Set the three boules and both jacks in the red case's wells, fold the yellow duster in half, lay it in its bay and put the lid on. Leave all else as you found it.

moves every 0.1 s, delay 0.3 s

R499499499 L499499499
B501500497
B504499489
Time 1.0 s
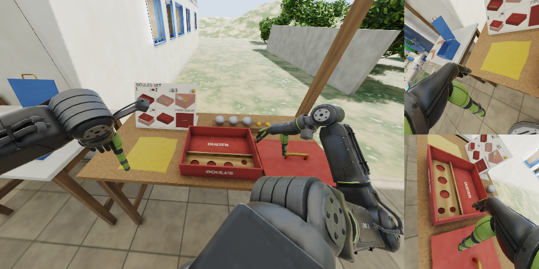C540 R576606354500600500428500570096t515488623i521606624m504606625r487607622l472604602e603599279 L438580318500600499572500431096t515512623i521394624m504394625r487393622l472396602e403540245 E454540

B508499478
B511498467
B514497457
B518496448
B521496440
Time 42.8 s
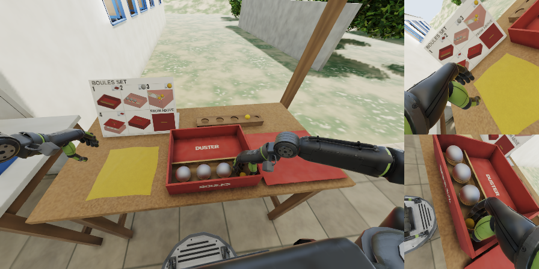C546 R544633318500597476422515560029t515524625i521570626m504567625r487565621l473567609e627564277 L396604326503599510488511401046t515483624i521423626m504423625r488422622l472420609e368556226 E491546

R500468504t500499500r500501500l500501500
R499458510m500498500r500505500l500505500
R499455518500502500500t500495500i500505500m500503500r500510500l500510500
R501462529501506499500r500509500l500509500
R503473538503510499500
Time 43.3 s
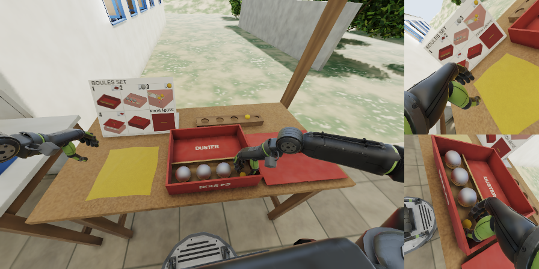C546 R544626318500597476422515561033t515524625i521570626m504573625r487565621l473567609e627562276 L396604326503599510488511401046t515483624i521423626m504423625r488422622l472420609e367556226 E491546

R505486541504514499500e492495515
R508495541505516498500
R508499540506517497500
R508500539506517498500
R508499539506517498500
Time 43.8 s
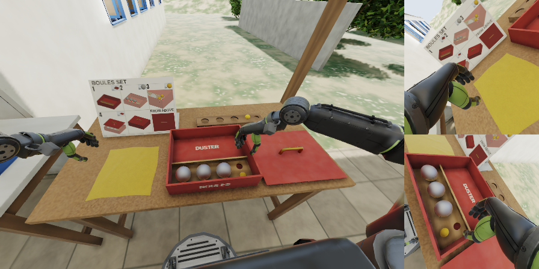C546 R545609335498598480432514572041t515519625i521575626m504575625r487575621l473577609e624559283 L396604326503599510488511401046t515483624i521423626m504423625r488422622l472420609e368556226 E491546

R508499540506517498500
R508500541506516498500
R509501541505516497500
R512501543505516498500e483498520
R514502546505516498500e482499519
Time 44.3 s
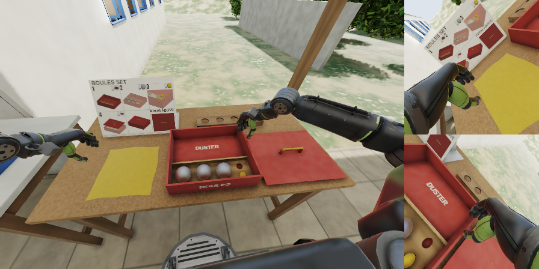C546 R549609359497599490459508591041t515519625i521575626m504576625r487576621l473577609e619560291 L396604326503599510488511401046t515483624i521423626m504423625r488422622l472420609e368556226 E491546

R518503546504515498500
R520504546503513498500
R523506545503511499500
R524506544502509499500
R526507543501508499500
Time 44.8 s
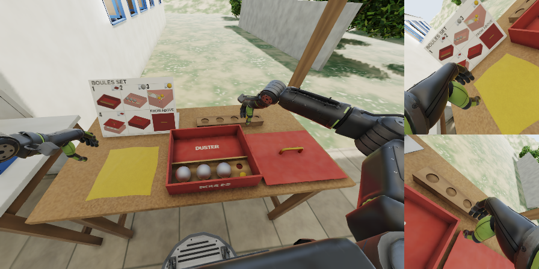C546 R555610381499600497485503599041t515519625i521575626m504576625r487576621l473577609e609560301 L396604326503599510488511401046t515483624i521423626m504423625r488422622l472420609e368556225 E491546

R525506540501507499500
R516504524
hold
R501499499501501500500
R501499498501501500500
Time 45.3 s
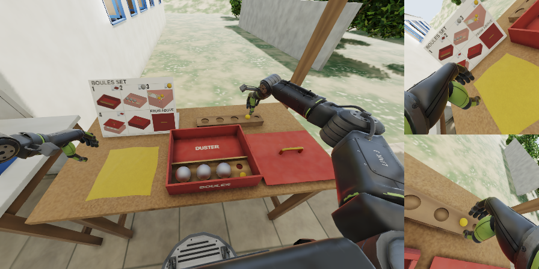C546 R568614408500600499506501600041t515519625i521575626m504576625r487576621l473578609e594563312 L396604326503599510488511401046t515483624i521423626m504423625r488422622l472420609e368556225 E491546

hold
hold
R499513500
R498525500
R499526500
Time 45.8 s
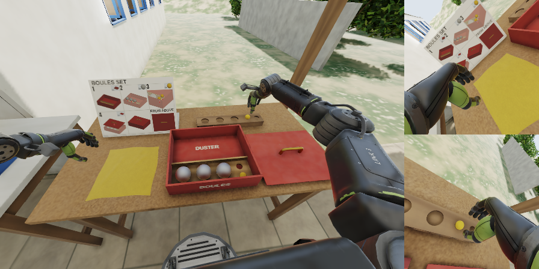C546 R570614410500600500507500600041t515519625i521575626m504576625r487576621l473578609e592563313 L396604326503599510488511401046t515483624i521423626m504423625r488422622l472420609e368556225 E491546

R500520500e494506503
R500517499
R500513499
R500508499
hold
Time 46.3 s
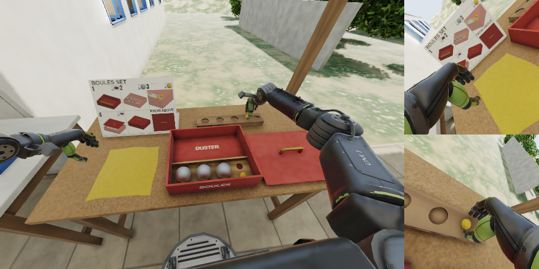C546 R569625411500600500507500600041t515519625i521575626m504576625r487576621l473578609e590567313 L396604326503599510488511401046t515483624i521423626m504423625r488422622l472420609e368556225 E491546

hold
Rt500508500i500493500m500494500r500495500l500494500
Ri500487500m500488500r500488500l500488500
Ri500491500m500488500r500489500l500489500
Rt501507499i500494499m500494499r500495500l500495500
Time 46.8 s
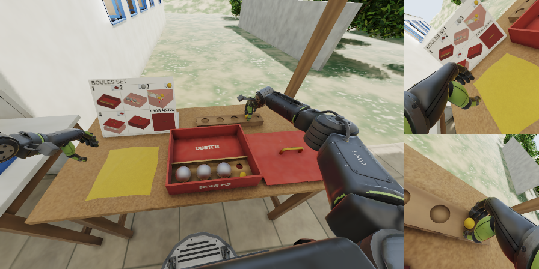C546 R569629411500600500507500600042t515519625i521575626m504575625r487575621l473577609e589569314 L396604326503599510488511401046t515483624i521423626m504423625r488422622l472420609e368556225 E491546

Rt501503499m500500499r500494500l500494500
Rt501508498i500495499m500500499r500494500
Rt501512497i500494498m500498499
Rt501514497i500493498m501497499
hold
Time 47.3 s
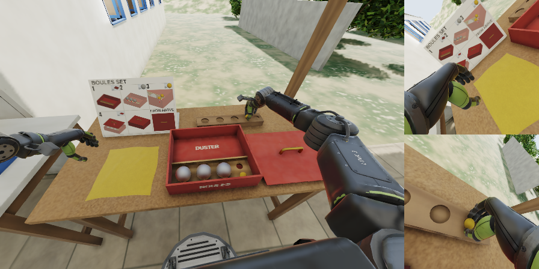C546 R569629411500600500507500600026t514524625i521564626m504565625r487562621l472563609e589569314 L396604326503599510488511401046t515483624i521423626m504423625r488422622l472420609e368556225 E491546

Rt501512497
R501498499
R501487499
R500473498t501509498
R499459494501498500500t501507499i499494499
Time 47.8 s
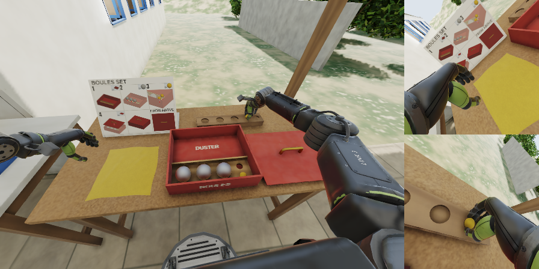C546 R569629411500600500507500600024t514526624i521564625m504565625r487558621l472561609e589569314 L396604326503599510488511401046t515483624i521423626m504423625r488422622l472420609e368556225 E491546

R497455487502495499500
R493466476503490497500t501509498
R490483465504485496500t502511498i500493498
R488495460505483496500t502512497e534496475
R487499459505483496500m500497499
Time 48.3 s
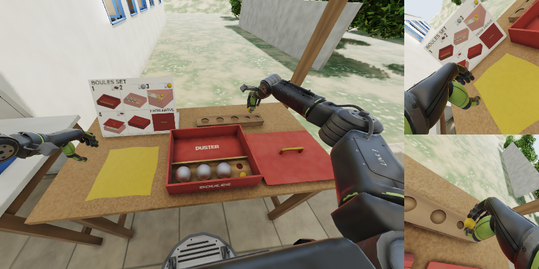C546 R568611407501600503502497600024t515525624i521564626m504565625r487558621l472561609e595562311 L396604326503599510488511401046t515483624i521423626m504423625r488422622l472420609e368556225 E491546

R487500459504483496500
R488501459504483496500i499492498
R487501459505483496500m500496499
R488501459505483496500
R488500459505483496500
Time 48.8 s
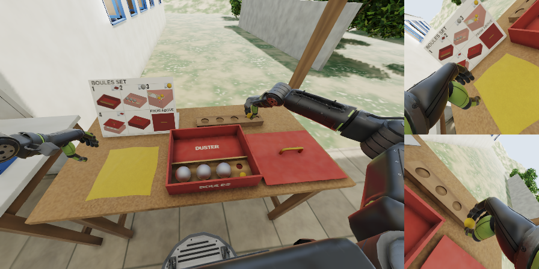C546 R561609386508599514470489595023t515526624i522564626m504565625r487558621l472561609e612560298 L396604326503599510488511401046t515483624i521423626m504423625r488422622l472420609e367556225 E491546

R488500459505483496500
R488500459504483496500
R488501460504483496500
R488501460505483496500
R488500459505483495500
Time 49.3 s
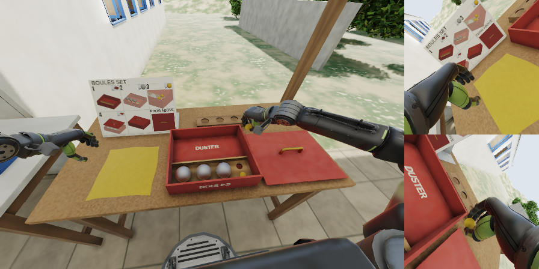C546 R555609365509596528441483579023t515526624i521564626m504565625r487558621l472561609e623561284 L396604326503599510488511401046t515483624i521423626m504423625r488422622l472420609e367556225 E491546

R488502458505483495500t500509498i500493498m500497499
R488505458505483496500t500510498i500492498
R488511456504483496500t500509498i499493498
R488514458504484496500t500508499
R493509473503491498500
